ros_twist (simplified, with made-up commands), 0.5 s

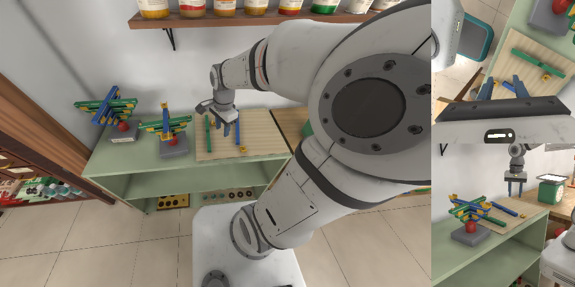R 404 70 184, 2 -1 -100, 87 50 1, 42. Base. Camera -2 142 610, 62 -7 -78, -11 -99 0

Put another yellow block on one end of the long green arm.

twist: {linear: {x: 0.013, y: -0.159, z: -0.124}, angular: {x: 0.04, y: 0.00, z: -0.67}}
gripper: {position: 0.042}
cmd_vel: {linear: {x: 0.000, y: 0.000}, angular: {z: 0.000}}
